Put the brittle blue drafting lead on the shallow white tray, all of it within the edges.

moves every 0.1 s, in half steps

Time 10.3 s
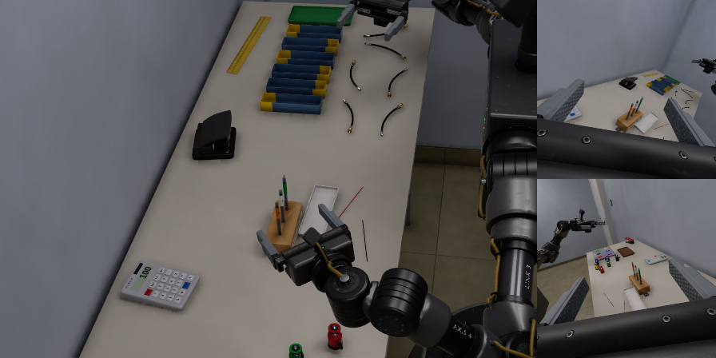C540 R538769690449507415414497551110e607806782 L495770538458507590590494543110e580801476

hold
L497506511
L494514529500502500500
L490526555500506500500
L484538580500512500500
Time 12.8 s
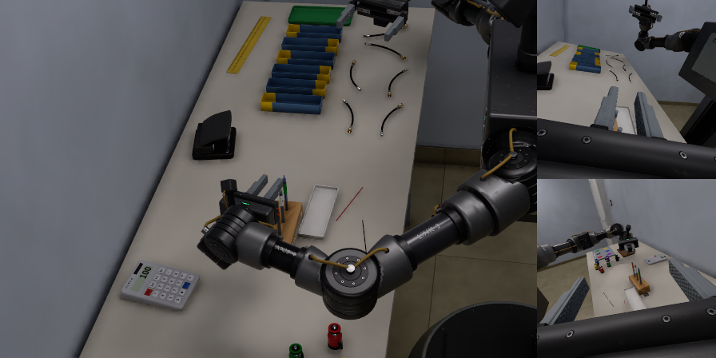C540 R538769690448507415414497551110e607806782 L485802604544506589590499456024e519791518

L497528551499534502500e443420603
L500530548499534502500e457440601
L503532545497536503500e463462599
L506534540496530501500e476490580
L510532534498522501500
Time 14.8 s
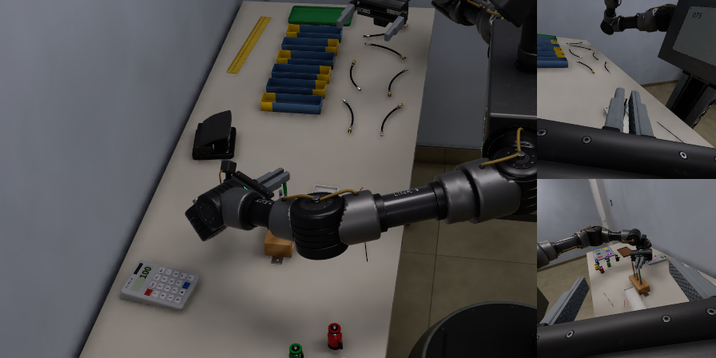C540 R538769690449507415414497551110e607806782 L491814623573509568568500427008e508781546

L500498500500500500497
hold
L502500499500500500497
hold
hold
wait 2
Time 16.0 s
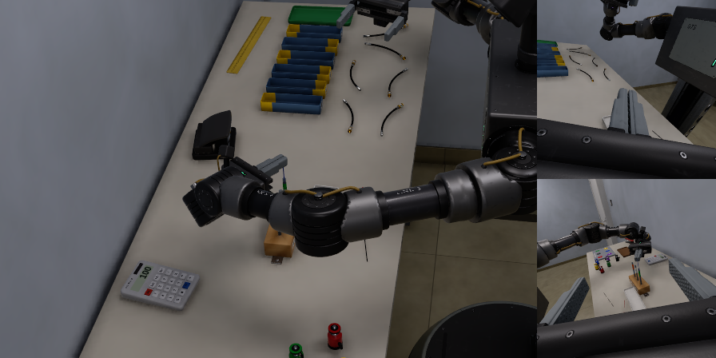C540 R538769690449507415414497551110e607806782 L491802623573509568568500427001e508776543

L500418500e504460499
L500418500e504460501
L501420502500500500500
L502430501495498506500
L506446505491494513500
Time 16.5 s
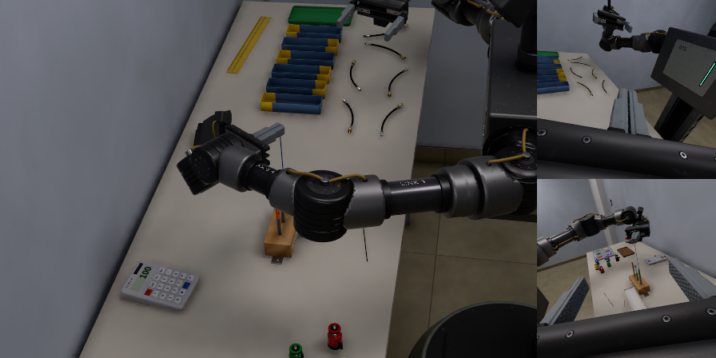C540 R538769690449507415414497551110e607806782 L491783623572509568569500427001e509766542

L506468507487490521500
L504488507483488526500
L502500508478486530500
L505504509478486530500
L507504510477486528500
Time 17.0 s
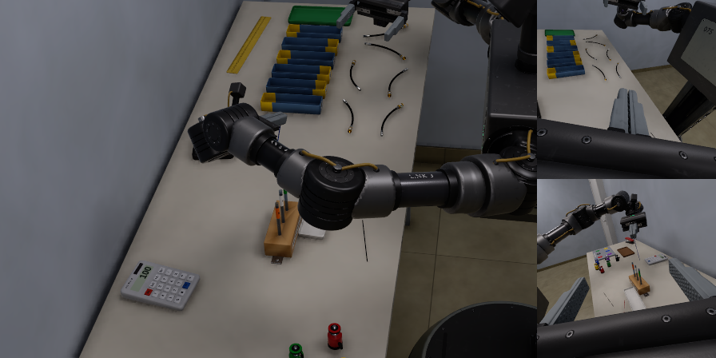C540 R538769690449507414414497551110e607806782 L492778625559537572576505435001e513754537

L507506510477484528500
L508508512475484526500
L510510512475484526500
L510512512475484526500
L510514512474482525500
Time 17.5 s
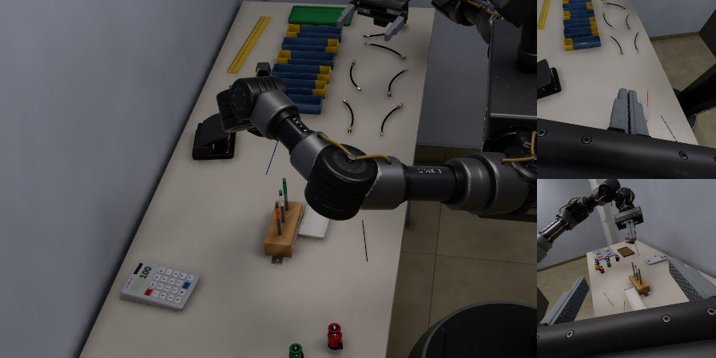C540 R538769690449507414414497551110e607806782 L494780628539562568582511443001e517746534

L512516513474482525500e507476508
L512520513473484523500e507474515
L512522513473484523500
L515526514473482523500
L517528514473482521500
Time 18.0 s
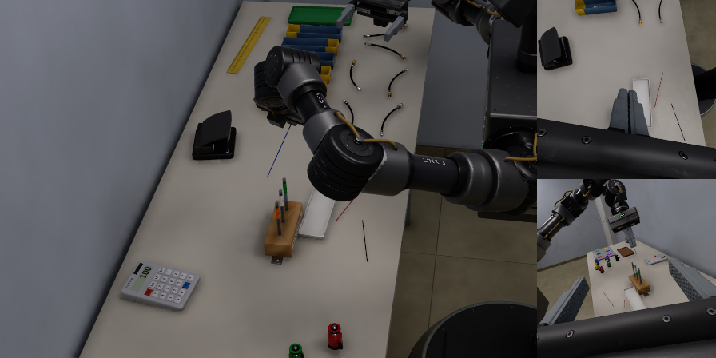C540 R538769690449507415414497551110e607806782 L498786632511584553587517455001e519738538

L517532514473482521500
L515532514472482519500
L517536514472480519500
L516538512470480519500
L518542511470480517500e513460584
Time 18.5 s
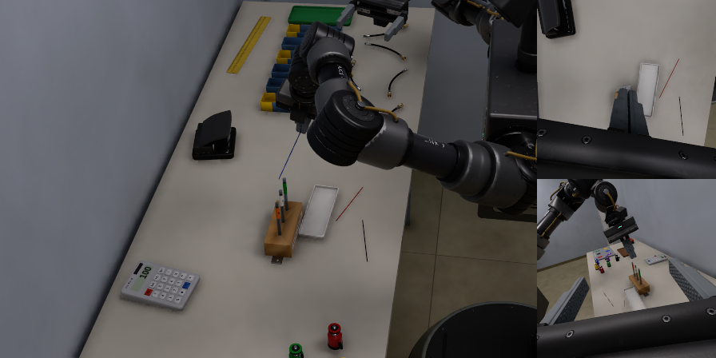C540 R538769690449507415414497551110e607806782 L502796635488594531591523465001e520730553

L518546511470480517500e519456592
L519552513471480515500e524460599
L524570518477484513500e516480602
L527588521482488510500e502510598
L527604521491492505500e484542578
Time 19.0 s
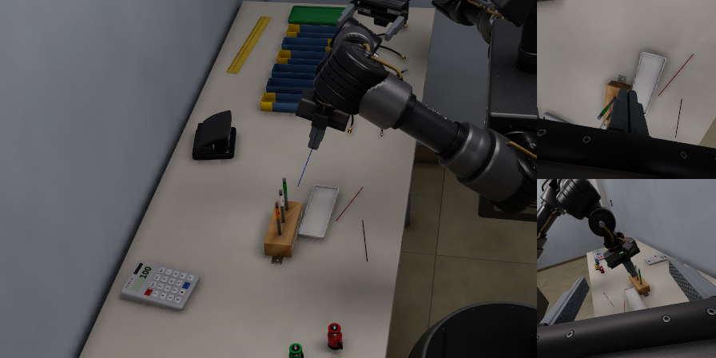C540 R538769690449507415414497551110e607806782 L508812640473596505593527474001e524724578

L522606518
L517604514500500500500
L513598509
L508580506
L505556503
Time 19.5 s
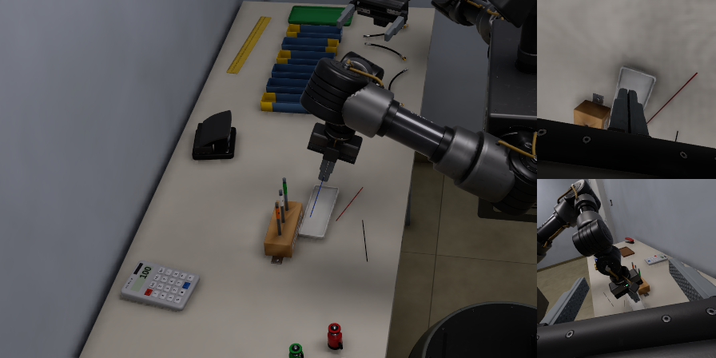C540 R538769690449507415414497551110e607806782 L512838643473596503593527475001e517740590

L502528499
hold
hold
L500498500
hold
hold
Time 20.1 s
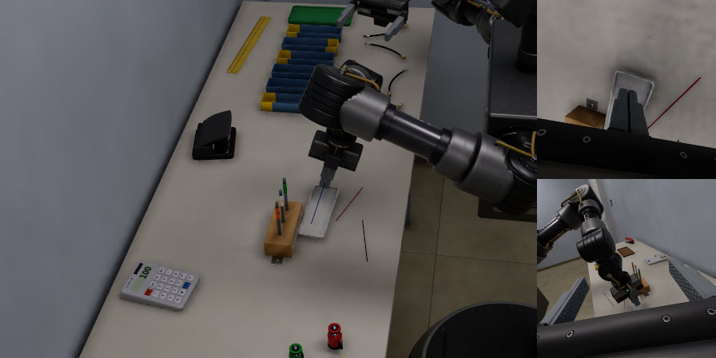C540 R538769690449507415414497551110e607806782 L512842643472596504593528475001e516743591

L500508500
L499516498500502500500
L499520498
L500518500
L500516500
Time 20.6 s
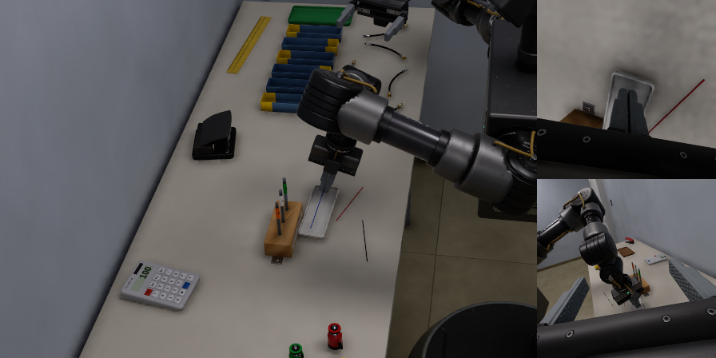C540 R538769690449507415414497551110e607806782 L512845643473596504593527474001e515746592

L500514500
hold
hold
hold
L500500500500500500511
hold
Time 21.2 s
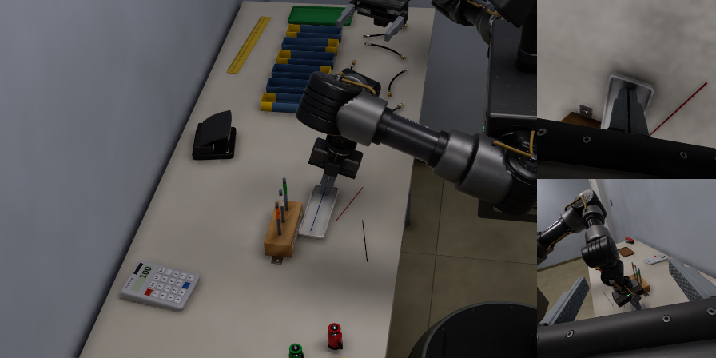C540 R538769690449507415414497551110e607806782 L512847643473596504593528474001e515747592

hold
hold
L499496498
L499480498
L502458499
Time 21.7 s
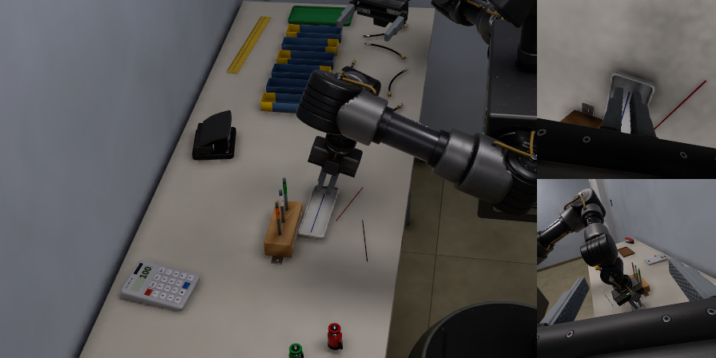C540 R538769690449507415414497551110e607806782 L512845643473596504593527474012e515746592

L506430498506502500500e513446467
L511408495515504500540e516434441
L525402484522506497540e513436412
L538414472524508497540e514448400
L539440470518506499540
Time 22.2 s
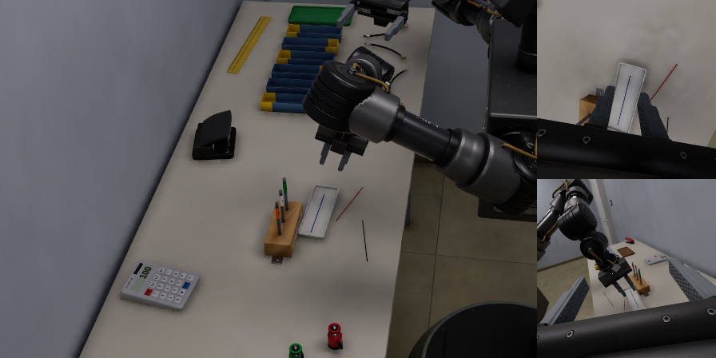C540 R538769690449507414414497551110e607806782 L517825640474595518592530474033e519732575

R500500500 L533464471510502499527
L521484485
L509494495
L502500499
hold
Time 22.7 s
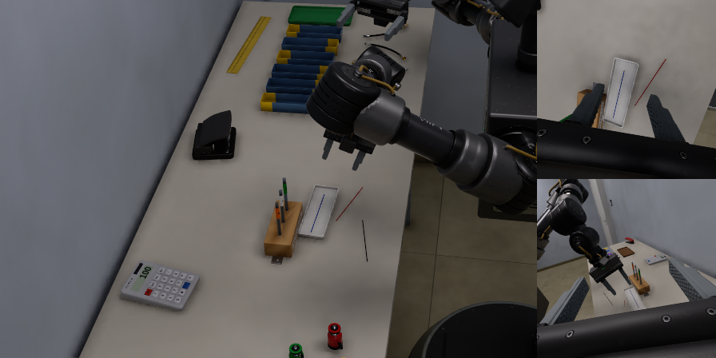C540 R538769690449507415414497551110e607806782 L521820636474594523592531475060e520728568

hold
hold
hold
hold
hold
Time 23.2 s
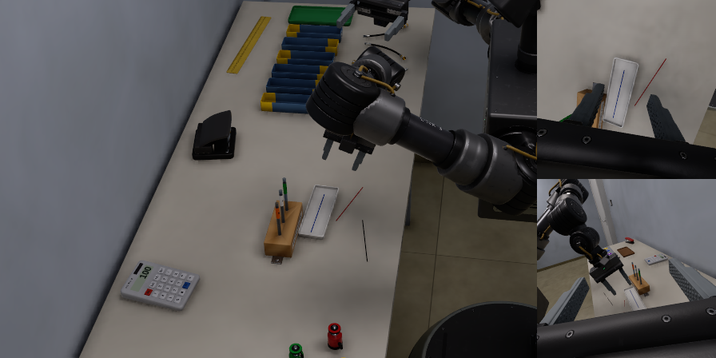C540 R538769690449507415414497551110e607806782 L521820636474594522592531475060e520728568

hold
hold
hold
hold
hold
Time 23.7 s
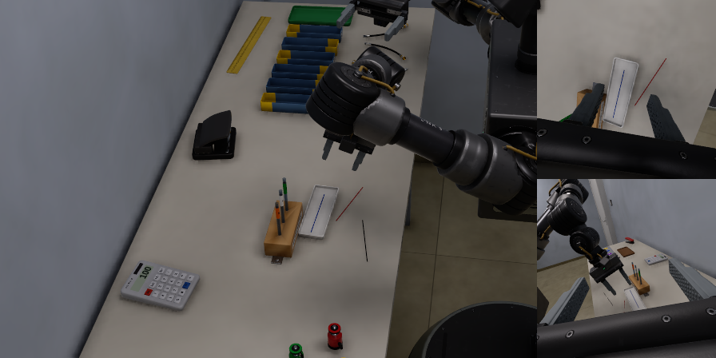C540 R538769690449507415414497551110e607806782 L521820636474594522592531475060e520728568

done
